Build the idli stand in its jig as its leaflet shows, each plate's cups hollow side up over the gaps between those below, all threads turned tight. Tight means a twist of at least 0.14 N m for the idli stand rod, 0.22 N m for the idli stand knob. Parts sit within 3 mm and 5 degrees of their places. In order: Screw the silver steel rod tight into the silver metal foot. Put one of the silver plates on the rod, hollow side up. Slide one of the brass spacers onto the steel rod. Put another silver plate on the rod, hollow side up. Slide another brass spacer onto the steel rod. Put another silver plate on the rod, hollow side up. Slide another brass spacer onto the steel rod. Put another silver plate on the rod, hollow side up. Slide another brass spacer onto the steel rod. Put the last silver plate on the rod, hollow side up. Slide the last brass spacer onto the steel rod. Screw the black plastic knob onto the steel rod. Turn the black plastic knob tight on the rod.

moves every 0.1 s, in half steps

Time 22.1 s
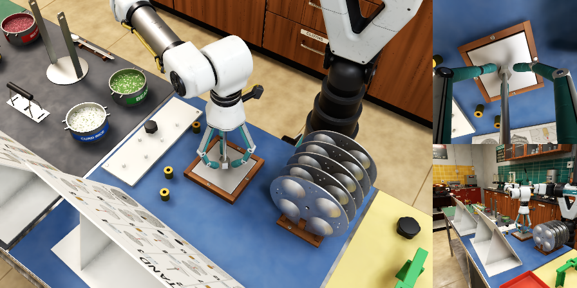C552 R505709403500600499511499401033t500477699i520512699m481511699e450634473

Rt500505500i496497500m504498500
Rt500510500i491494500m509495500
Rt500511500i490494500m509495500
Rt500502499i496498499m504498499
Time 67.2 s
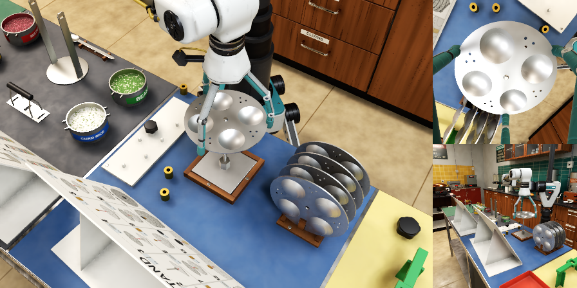C552 R505676402500600501554499584162t500415700i575546700m424546700e446617468

R502502504
R502504504
R502510504
R502514502
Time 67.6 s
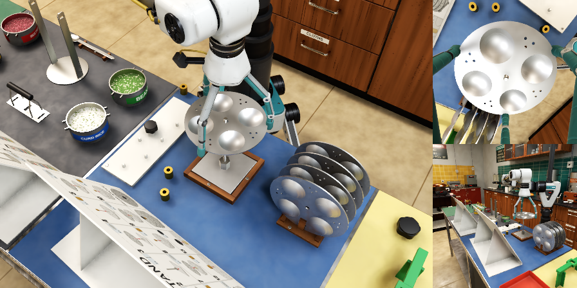C552 R505677403500600501554499584162t500415700i575546700m424545700e446617468

R500512502
hold
hold
R500496502
R500488502
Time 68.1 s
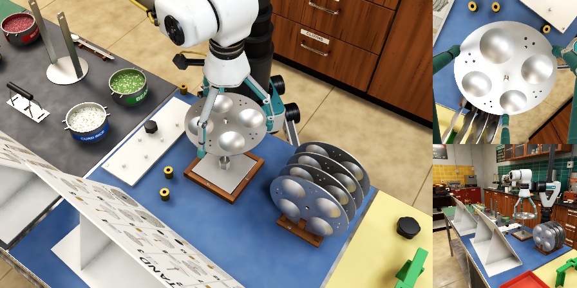C552 R505678403500600501554499584162t500415700i575546700m424545700e446618468

R500486502
hold
R502492504
R502500504
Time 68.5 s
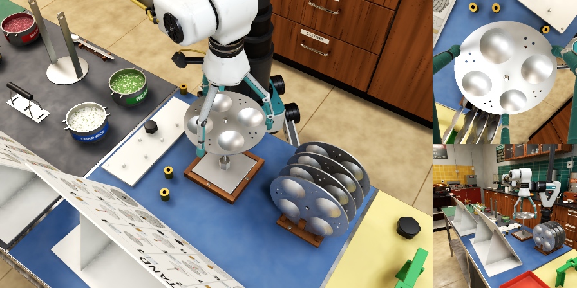C552 R505677402500600501554499584162t500415700i575546700m424545700e446617468

R502508502
R502514502
R502510504t499536504i447469503m552470503
hold
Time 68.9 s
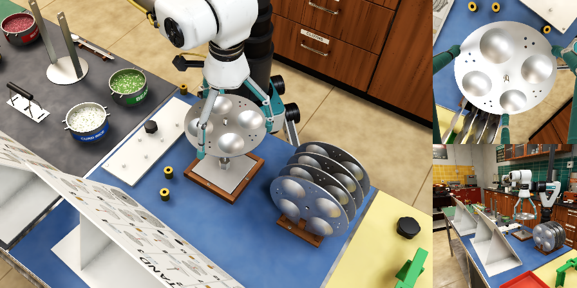C552 R505679402500600502554499584162t500415700i575546700m424545700e446618468

hold
hold
R500520502
R500548502e494516500
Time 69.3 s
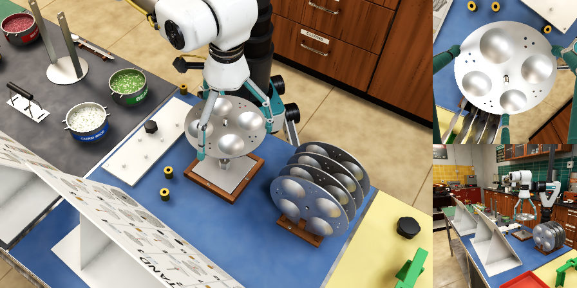C552 R505680402500600501554499584162t500415700i575545700m424545700e446619468

R500580502
R502602502
R502612504
R502612504
